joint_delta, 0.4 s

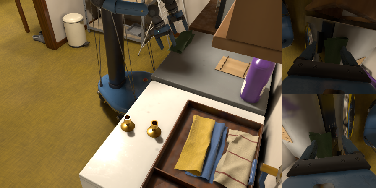R joints -17 -25 112 -10 -59 -70, 380 -159 866, 49 0 -87, -87 1 -49, 80. L joints -38 -18 107 -19 -66 -49, 382 65 867, 49 0 -87, 87 -1 49, 80. Torso joints 795. Base. Camera 805 -1367 1610, -34 66 -67, 89 45 0

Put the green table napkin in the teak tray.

R466454482414644595484 L448469478384592618492 B500500500
